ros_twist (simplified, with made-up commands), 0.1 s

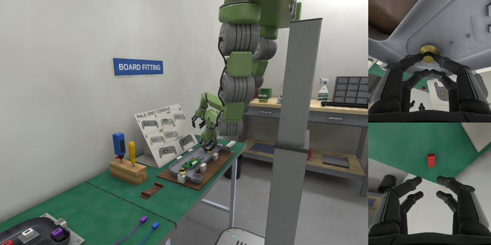R 566 -431 101, 38 -18 -91, 77 61 20, 29, tips 18 -23 147, 18 22 147, -18 22 147, -18 -22 147. L 366 -181 39, 28 -31 -91, 65 76 -6, 18, tips 18 14 146, 18 -20 147, -18 -7 144, -18 8 144. Base. Camera -146 925 519, 51 -82 -25, -85 -52 -1

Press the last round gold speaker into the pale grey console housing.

right_twist: {linear: {x: 0.000, y: 0.000, z: 0.000}, angular: {x: 0.00, y: 0.00, z: 0.00}}
right_gripper: {position: 0.029}
right_thumb: {thumb_x: 0.000, thumb_y: 0.000, thumb_z: 0.000}
right_index: {index_x: 0.000, index_y: 0.000, index_z: 0.000}
right_middle: {middle_x: 0.000, middle_y: 0.000, middle_z: 0.000}
right_ring: {ring_x: 0.000, ring_y: 0.000, ring_z: 0.000}
left_twist: {linear: {x: 0.000, y: -0.007, z: 0.033}, angular: {x: 0.00, y: 0.00, z: 0.00}}
left_gripper: {position: 0.003}
left_thumb: {thumb_x: 0.000, thumb_y: 0.000, thumb_z: 0.000}
left_index: {index_x: 0.000, index_y: 0.011, index_z: -0.005}
left_middle: {middle_x: 0.000, middle_y: 0.000, middle_z: 0.000}
left_ring: {ring_x: 0.000, ring_y: 0.000, ring_z: 0.000}
cmd_vel: {linear: {x: 0.000, y: 0.000}, angular: {z: 0.00}}
